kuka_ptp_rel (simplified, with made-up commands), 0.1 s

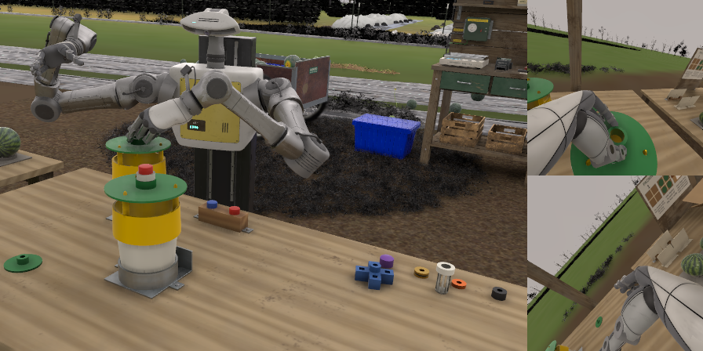R joints 10 73 56 134 -102 91 -58, 430 -374 1132, 75 62 -25, 58 -79 -21, 104, tips 9 -10 133, 25 112 135, 7 113 135, -11 113 131. L joints 65 35 -30 106 77 -72 63, 650 -32 1002, -29 -64 -71, -91 41 0, 21, tips 14 -25 134, 18 -75 136, 7 -48 68, -11 -47 60. Torso joints 529. Base. Camera 1828 487 1348, -93 -16 -33, -18 98 5

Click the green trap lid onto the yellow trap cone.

R: PTP_REL {A1 0.01, A2 0.01, A3 -0.05, A4 -0.02, A5 -0.02, A6 -0.03, A7 0.00}
L: PTP_REL {A1 -0.41, A2 -0.06, A3 -0.14, A4 0.10, A5 -0.25, A6 0.23, A7 -0.16}
L: GRIP(5.8)
